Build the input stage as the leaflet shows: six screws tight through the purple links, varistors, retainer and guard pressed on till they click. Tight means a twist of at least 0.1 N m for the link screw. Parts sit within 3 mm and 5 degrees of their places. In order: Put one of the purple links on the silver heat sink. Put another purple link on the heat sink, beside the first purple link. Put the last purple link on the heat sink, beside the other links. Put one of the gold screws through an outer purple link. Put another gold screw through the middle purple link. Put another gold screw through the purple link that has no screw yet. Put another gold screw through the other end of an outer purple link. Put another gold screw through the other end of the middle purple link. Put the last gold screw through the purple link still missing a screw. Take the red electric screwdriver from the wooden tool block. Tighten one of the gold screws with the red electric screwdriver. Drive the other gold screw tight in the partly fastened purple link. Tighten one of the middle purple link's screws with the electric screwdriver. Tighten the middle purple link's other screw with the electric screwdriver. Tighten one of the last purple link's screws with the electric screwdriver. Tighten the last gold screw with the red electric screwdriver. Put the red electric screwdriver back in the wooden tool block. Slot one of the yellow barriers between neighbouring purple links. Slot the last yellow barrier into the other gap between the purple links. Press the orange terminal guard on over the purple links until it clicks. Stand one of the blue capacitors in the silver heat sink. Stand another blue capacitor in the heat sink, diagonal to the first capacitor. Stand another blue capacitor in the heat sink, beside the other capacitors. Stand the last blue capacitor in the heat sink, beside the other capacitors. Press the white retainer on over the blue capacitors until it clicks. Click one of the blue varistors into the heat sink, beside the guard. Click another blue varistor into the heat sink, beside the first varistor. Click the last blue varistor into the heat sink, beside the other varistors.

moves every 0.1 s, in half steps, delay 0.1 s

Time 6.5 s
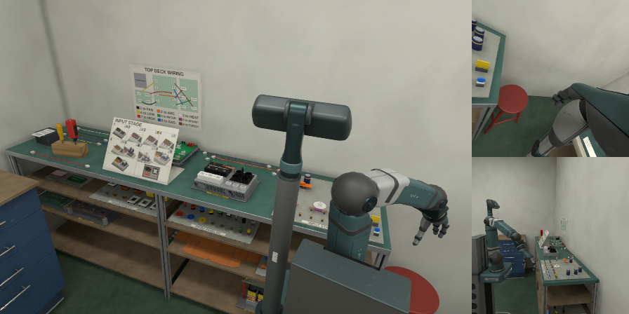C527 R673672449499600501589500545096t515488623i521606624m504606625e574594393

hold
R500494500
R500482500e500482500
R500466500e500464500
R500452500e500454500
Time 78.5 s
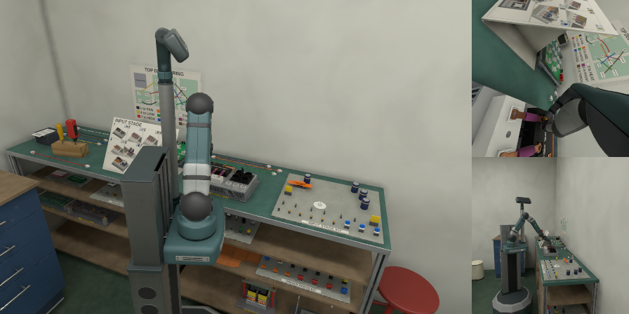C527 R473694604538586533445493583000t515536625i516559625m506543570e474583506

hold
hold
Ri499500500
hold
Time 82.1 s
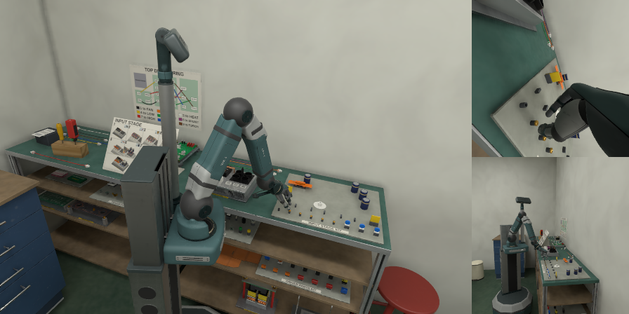C527 R572705532549586488535493593008t515530625i515563625m506543574e508581486

R503500496
hold
hold
hold
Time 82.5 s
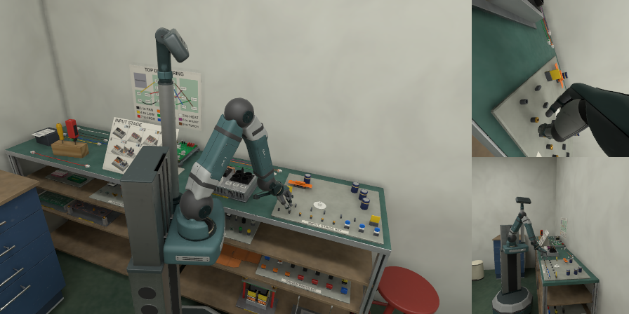C527 R572705532549586488535493593008t515530625i515563625m506543574e509581486

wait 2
R502510502
R502520502
R502524502
R500522500
R500512500
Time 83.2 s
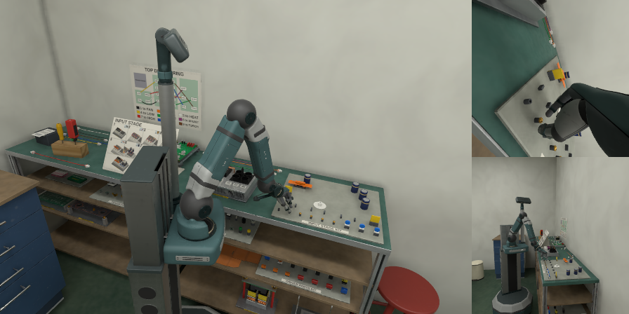C527 R573709532549586488535493593008t515530625i515563625m506543574e512583489

hold
R500500500
hold
Rt500506500i500495500
R498500500
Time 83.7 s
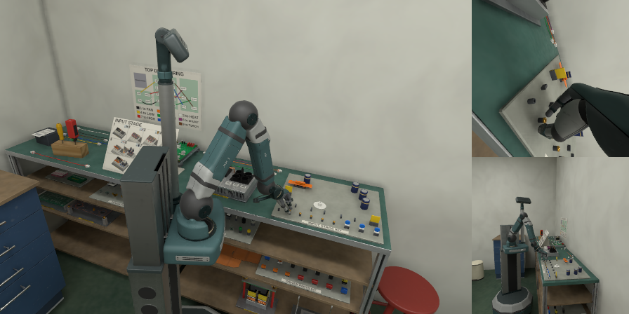C527 R573710532549586488535493593007t515531625i515563626m506543574e512583489

Rt500506500i500495500
Rt501506500i501494500
Rt501502500i501494500
Rt501504499i501497499
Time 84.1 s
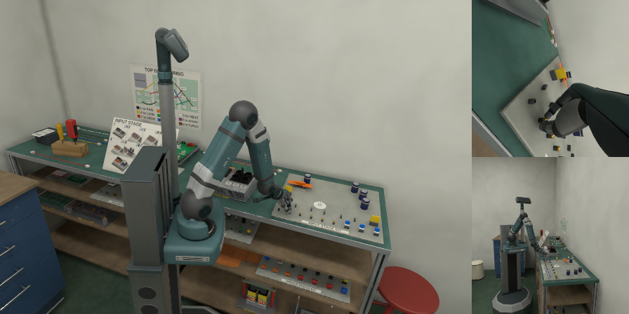C527 R572710532549586488535493593000t515536625i516558626m506543574e512583489

Rm500500498
R500498500t500504498
R500476500i500498499m500500497
R500454500
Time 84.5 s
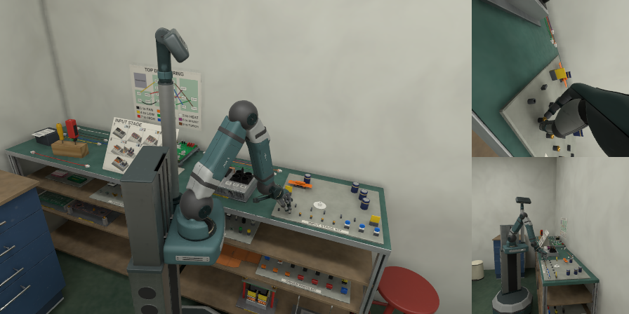C527 R572708532549586488535493593000t515536625i516558626m506543572e511582488

R498460500
hold
hold
R502500500
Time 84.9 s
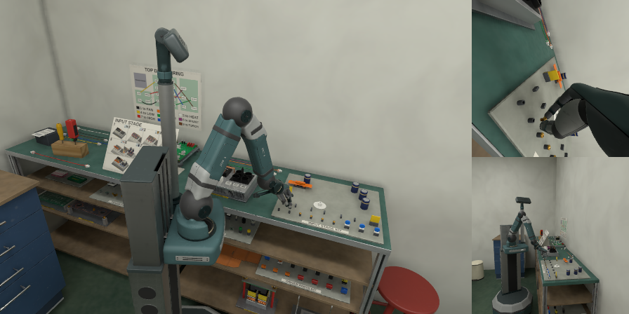C527 R572703532549586488535493593000t515536624i516558626m507543571e507580485

R495496503500498500500
R476484522500492500500
R451468544500484500500
R428456558500478500500
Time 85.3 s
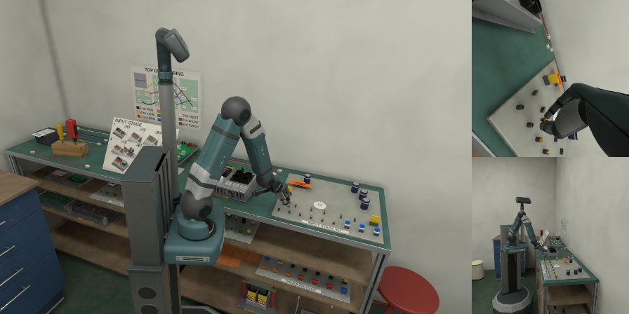C527 R568700537550586491530493595000t515536624i516558626m507543571e503578485

R417452564500474500500
R413454565500474502500
R409458565500474502500
R405466566500472502500
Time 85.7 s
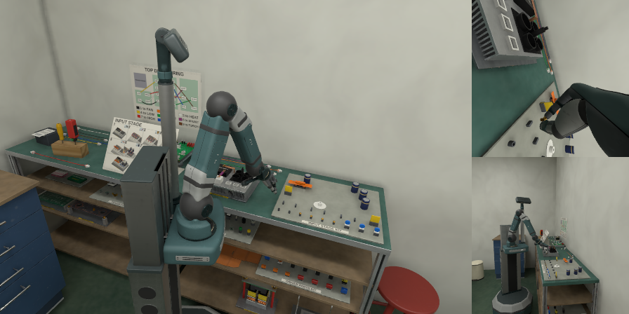C527 R551691549551586499513493599000t515536624i516558626m507543571e492574481

R402476569500470500500
R401488573502470500500
R401496573502472502500
R403500576502472502500
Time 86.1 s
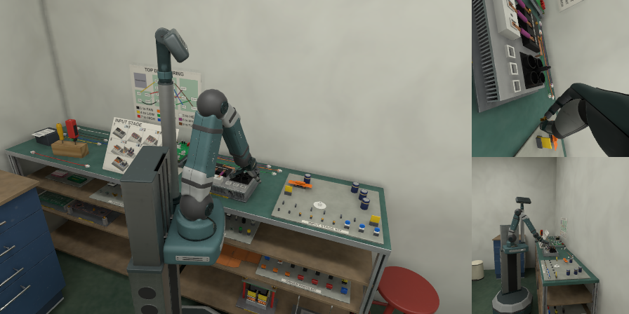C527 R533688563550586510493493600000t515536624i516558626m507543571e486573481

R402500578500472502500
R402502580500472502500
R402500578502474500500
R399502573502474500500
